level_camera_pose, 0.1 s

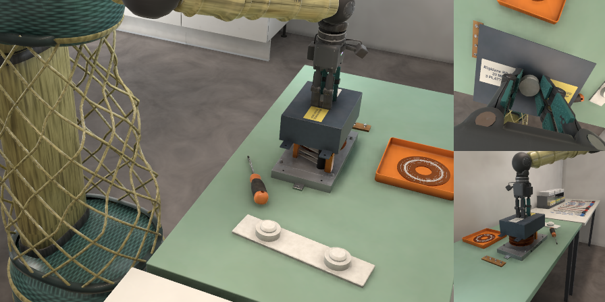R 257 703 1343, 1 100 0, -40 0 -92, 36. Camera 1701, 2 54 84, 100 -3 0
R564676586501600500460500408036

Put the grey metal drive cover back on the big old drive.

R564680586501600500461500408026
